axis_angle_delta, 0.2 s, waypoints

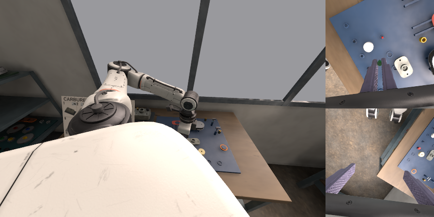R 441 5 423, 0 0 -100, 0 100 0, 128. L 317 371 95, 1 0 -100, 64 76 0, 11. Base. Head 70 38. Camera 100 81 586, 27 74 -61, 94 -34 0

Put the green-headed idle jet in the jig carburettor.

left position: -0.9 5.1 1.1; rotation: 0.08 0.25 0.97 2.0; gripper: 0.8
base: 0.0 0.0 0.0
head: -0.1 0.0
